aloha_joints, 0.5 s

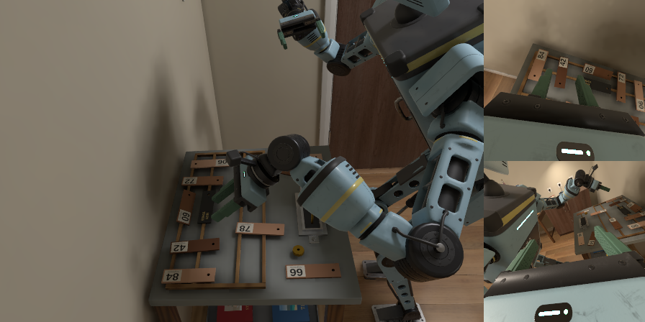R joints 54 41 9 121 -49 88 -26, 370 -215 271, -14 98 -15, 98 11 -19, 110. L joints 67 58 -25 117 -140 77 41, 601 381 141, 76 6 -65, 8 -100 1, 46. Torso joints 358. Base. Camera 467 990 754, 9 -78 -62, -100 -5 -9
[1.176, 1.008, -0.435, 2.034, -2.446, 1.348, 0.714, 0.42, 0.950, 0.707, 0.160, 2.118, -0.861, 1.541, -0.458, 1.00, 0.358, 0.000, 0.000, 0.000]

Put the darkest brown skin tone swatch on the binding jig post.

[1.158, 0.989, -0.449, 2.004, -2.475, 1.314, 0.708, 0.42, 0.950, 0.707, 0.160, 2.117, -0.861, 1.541, -0.458, 1.00, 0.358, 0.000, 0.000, 0.000]
